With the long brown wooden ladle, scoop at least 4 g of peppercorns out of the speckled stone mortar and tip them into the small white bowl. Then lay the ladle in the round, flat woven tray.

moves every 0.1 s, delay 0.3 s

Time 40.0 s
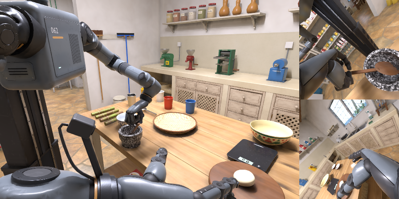C519 R514553307554523581580516442096t517487622i529606623m506607625r482607621e390556319 L478603444501599483585508551000t518464606i524448608m506456567r487459559e441532521

L503507493511500504500t500496501r500501506
L503509492512500504500t500495500
L503510491513500505500t500499499i500502499
L502507495509500503500t500498498i500503498m500500498r500500498
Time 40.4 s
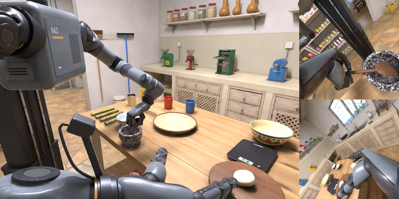C519 R514553307554523581580516442096t517487622i529606623m506607625r482607621e390556319 L478605442495600496585506552000t517463608i524449609m506456573r487460565e447535516

Lm500500497r500500497
Lm500500497r500500497
L500500500500500500500m500500497r500499498
L501500500m500500497r500499498
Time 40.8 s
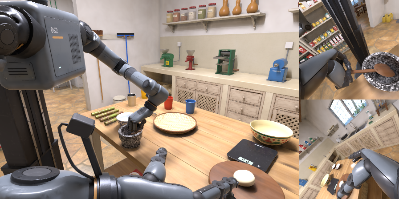C519 R514553307554523581580516442096t517487622i529606623m506607625r482607621e390556319 L479608439489599512585503553000t517461608i524449609m506456574r487460566e454538508

hold
hold
hold
hold
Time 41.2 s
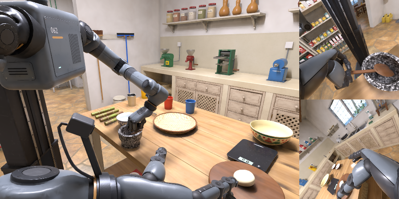C519 R514553307554523581580516442096t517487622i529606623m506607625r482607621e390556319 L479608439489599512585503553000t517461607i524450609m506456570r487459562e454538509

hold
hold
hold
L501501499499499499500t501499500i500502499
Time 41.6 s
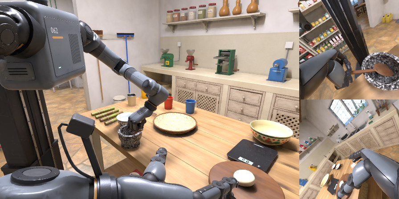C519 R514553307554523581580516442096t517487622i529606623m506607625r482607621e390556319 L479608439489599512585503553000t517461607i524450609m506456569r487459561e454538509

L501501499497498498500t500503500i500497500m500500501r500500502
L501501499495498496500t500509501i501489500m500500504r500502503
L501500499493498495500t500511500i501486500m500500505r500502504
L500501500490497493500t500509500i501489500m500500504r500501504
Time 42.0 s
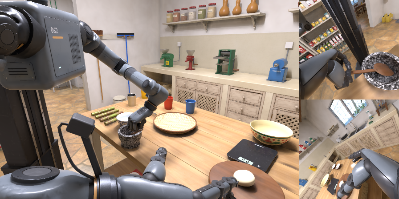C519 R514553307554523581580516442096t517487622i529606623m506607625r482607621e390556319 L479608439490599511585503553000t517461607i524450609m506456569r487459561e454538509

L500501500488496492500r500500503
L500500500488495492500r500499503
L500500500488496492500
L499501500489497492500r500499500
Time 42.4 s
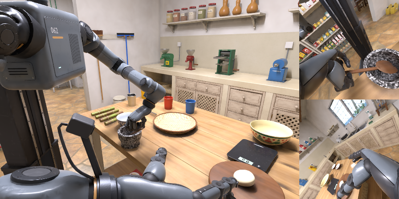C519 R514553307554523581580516442096t517487622i529606623m506607625r482607621e390556319 L480608439498600500583502555008t517471607i525437609m506456574r487461565e449537513

L498501500491497493500
L499501500494497495500
L500501500496498497500
L500501499
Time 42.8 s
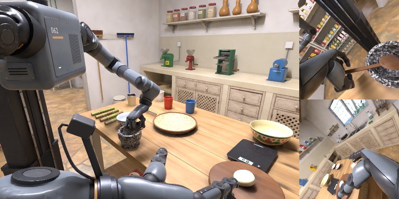C519 R514553307554523581580516442096t517487622i529606623m506607625r482607621e390556319 L480608438510598483580502560010t517473607i526435609m506456575r487460567e440535519

L500501499499500500500
L500500500
hold
hold
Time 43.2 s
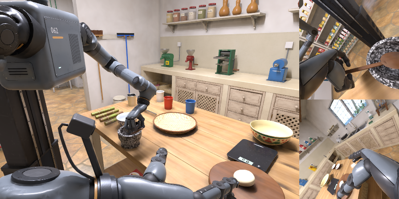C519 R514553307554523581580516442096t517487622i529606623m506607625r482607621e390556319 L480608438516596478578501562010t517473607i526435609m506456575r487460567e436534521

L500501499498498500500t501498499i500502499m500500499r500500499
L500502499497496499500t500499500i500501500m500500501r500500501
L500503499497494499500t500498500i500501500m500501500r500500499
L501502499497494499500t501496499i500503499m500500497r500500497
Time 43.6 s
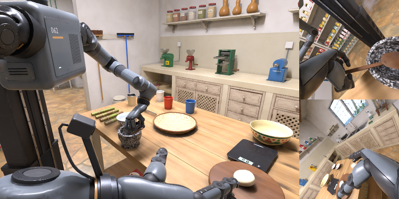C519 R514553307554523581580516442096t517487622i529606623m506607625r482607621e390556319 L480608438516596477578502562010t517473607i526435609m506456575r487460567e436534521

L501501499497497499500t501496499m500500497r500500497
Lt500501501i500499501m500500501r500500502
L500500500500500500500r500500503
hold
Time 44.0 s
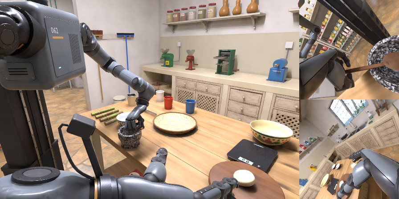C519 R514553307554523581580516442096t517487622i529606623m506607625r482607621e390556319 L480609437519595474574504568007t517470607i525437608m506457574r487460565e433535522

L500500500
Lt500497500i500503500
Lt500494500i500505500
Li500505500
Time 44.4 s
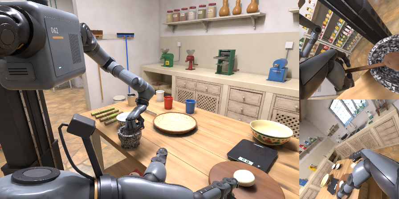C519 R515553307554523581580516442096t517487622i529606623m506607625r482607621e390556319 L481609437519594473573504568008t517471608i526436609m506457575r487460567e432535522

Li500505500
Li500505500
Lt500502499i500502499
Lt501498497i500503497m500500498r500500498
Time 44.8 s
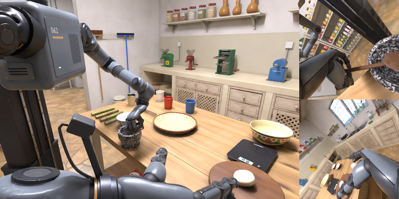C519 R514553307554523581580516442096t517487622i529606623m506607625r482607621e390556319 L481609437519594473573504568001t517466608i525440609m506457575r487460567e432535522

Lt501494496i500505496m500500497r500500497
Lm500500497
L500500500501500501500t501493498i500507497m500500497r500500497
L500500500502500502500m500500497r500500497
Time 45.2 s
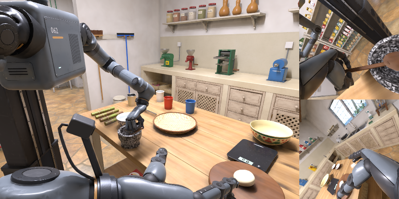C519 R514553307554523581580516442096t517487622i529606623m506607625r482607621e390556319 L481609437519594473573504568001t517467607i525443608m506456574r487459566e432535522

L500501499503500502500m500500497r500500497
L500501499503501502500m500500497r500500497
hold
Lm500500497r500499497
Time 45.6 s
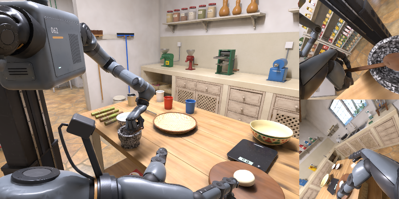C519 R514553307554523581580516442096t517487622i529606623m506607625r482607621e390556319 L481609437518595475573504568000t517466607i525443609m506456570r487459562e433535522

L500500500
hold
Lm500499498r500499498
hold
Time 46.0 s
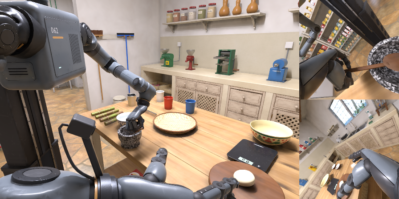C519 R514553307554523581580516442096t517487622i529606623m506607625r482607621e390556319 L481609437516596477574504567000t517466607i525443609m506456566r487459559e434535521

hold
L501499499
L501498497
L501497497500500501500
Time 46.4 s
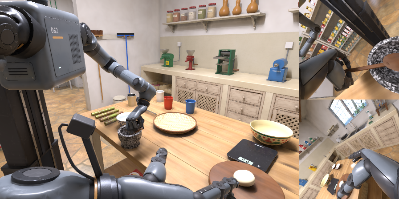C519 R514553307554523581580516442096t517487622i529606623m506607625r482607621e390556319 L481609437516596477574504568000t517466607i525443609m506455564r486458556e434535521

L501497499
L501498500501501501500
L500498501501501502500
L500498501500501502500
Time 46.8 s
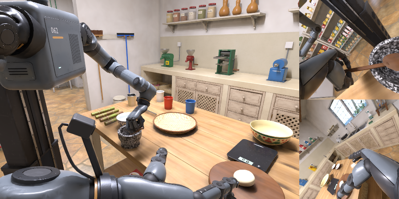C519 R514553307554523581580516442096t517487622i529606623m506607625r482607621e390556319 L481609436515596477574505568000t517466607i525443609m506455564r486458556e435536521

L500498502500501502500
L499499501501501502500
hold
L500500500t501492497i499508496
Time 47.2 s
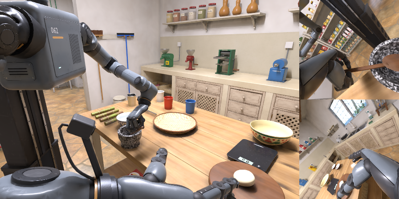C519 R514553307554523581580516442096t517487622i529606623m506607625r482607621e390556319 L481608436513596477574506567000t517466607i525443609m506455564r486458556e436535520

hold
hold
L500498501500501501500
L500496501500501502500
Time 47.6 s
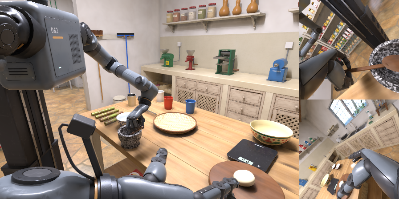C519 R515553307554523581580516442096t517487622i529606623m506607625r482607621e390556319 L481608437511597477575507566000t517466607i525443609m506455564r486458556e437535520

L501496501501501503500
L502497501502502504500
L502500499504502505500
L501503497506502506500
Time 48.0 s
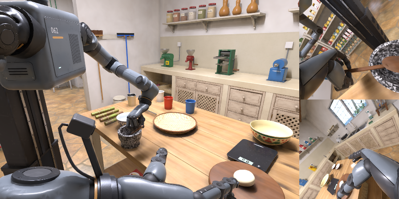C519 R514553307554523581580516442096t517487622i529606623m506607625r482607621e390556319 L481607437509597477575508565000t516466608i525444609m506455564r486458556e437535520

L502506495508502508500
L503508494510502508500
L503510493511502508500
L503511492512501508500
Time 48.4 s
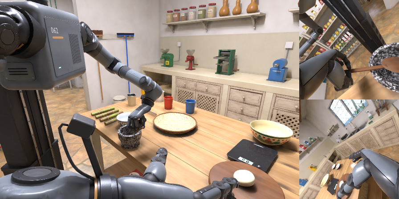C519 R514553307554523581580516442096t517487622i529606623m506607625r482607621e390556319 L481607437501599484577510564000t516466608i525444609m506455564r486458556e442536517

L503512493512500507500
L503511494512500505500
L502509495511500504500
L502508496509500503500
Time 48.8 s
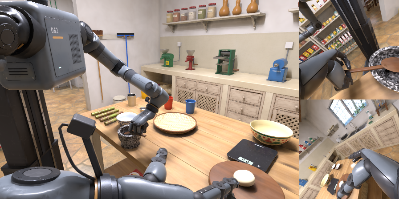C519 R515553307554523581580516442096t517487622i529606623m506607625r482607621e390556319 L482612434488599500576509564000t516466608i525444609m506455564r486458556e451540509

L502506497507500503500
L502505496506500503500
L502507496508500503500
L502508496509500504500
